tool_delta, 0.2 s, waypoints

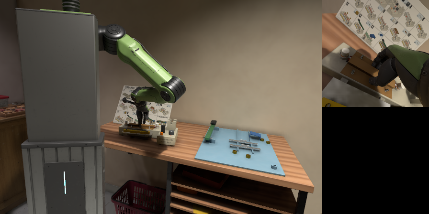R -106 343 1161, 1 100 0, 20 -1 98, 31, tips 14 24 125, 24 70 125, 6 71 125, -10 41 58. Base. Camera 1235, 1 20 98, 100 -4 0

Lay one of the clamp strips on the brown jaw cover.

R500500500500500500501t501499500i500501500m500501500r500499506 B500500500
